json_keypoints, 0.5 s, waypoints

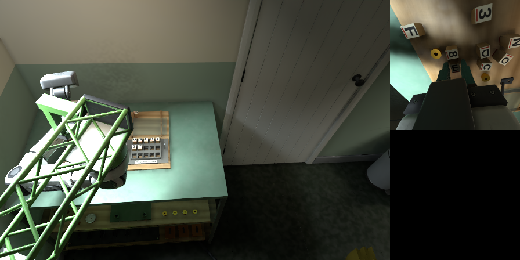R 574 292 51, 0 0 -100, 93 37 0, 29. Base. Camera -30 -364 1266, 59 14 -79, 31 -95 6
{"arm": {"points": [573.7, 291.8, 170.6, 551.0, 283.2, 50.6, 596.2, 301.5, 50.6]}, "base": [0.0, 0.0, 0.000]}

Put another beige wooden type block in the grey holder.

{"arm": {"points": [574.0, 291.9, 167.2, 564.6, 288.7, 47.2, 583.2, 296.1, 47.2]}, "base": [-0.1, 0.2, 0.000]}
